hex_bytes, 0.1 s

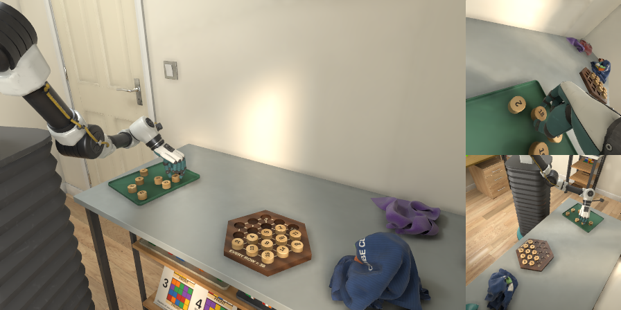R -228 551 1072, 0 100 0, 99 0 -16, 16, tips 15 23 124, 16 65 126, 6 44 69, -10 40 61, -21 39 56. Base. Camera 1359, 0 40 92, 100 1 0

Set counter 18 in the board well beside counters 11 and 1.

7FE8017D2800800800FC88008008008008008008018017F0800800800800800800800800800
